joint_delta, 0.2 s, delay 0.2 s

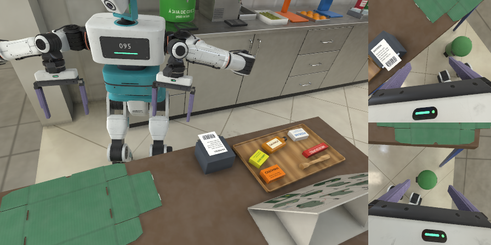R joints 87 56 -67 131 -91 100 61, 389 -201 933, 25 5 -97, 21 -98 0, 128. L joints 88 57 -68 132 -90 99 61, 386 203 934, 25 -6 -97, -21 -98 0, 128. Torso joints 271. Base. Camera 1061 197 1502, -74 7 -67, 3 100 6

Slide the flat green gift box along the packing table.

R500501500502499499500500 L501499500499500501501500 B500500627
